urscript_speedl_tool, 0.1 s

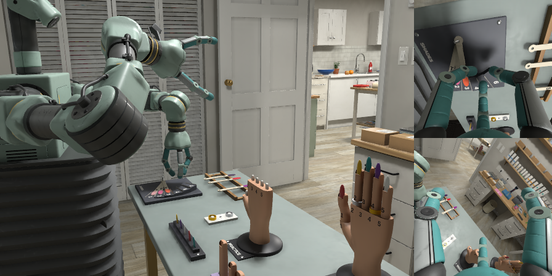R -22 23 915, 65 29 71, 76 -13 -64, 142, tips 0 -82 147, 71 41 147, -71 41 147. L -108 376 1169, 0 100 0, 72 0 70, 26, tips 0 21 147, 18 -11 147, -18 -10 147. Base. Camera 1201, -1 21 98, 100 3 0

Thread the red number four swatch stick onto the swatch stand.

speedl(in_tool([0.000, 0.000, 0.000, 0.00, 0.00, 0.00]), a=5) # right
rq_move(0) # right
set_thumb([0.000, 0.000, 0.000]) # right
set_index([0.000, 0.000, 0.000]) # right
set_middle([0.000, 0.000, 0.000]) # right
speedl(in_tool([-0.115, 0.135, 0.002, 0.02, 0.01, -1.23]), a=5) # left
rq_move(208) # left
set_thumb([0.000, 0.000, 0.000]) # left
set_index([0.000, 0.000, 0.000]) # left
set_middle([0.000, 0.000, 0.000]) # left
set_base([0.000, 0.000, 0.00])
